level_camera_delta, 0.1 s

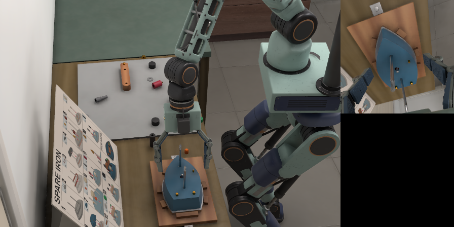R 42 1124 1045, 3 96 -27, 100 -1 8, 116. Base. Camera 1988, 0 66 75, 100 -1 0

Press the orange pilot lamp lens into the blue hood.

R505470539509508499500 B500500500
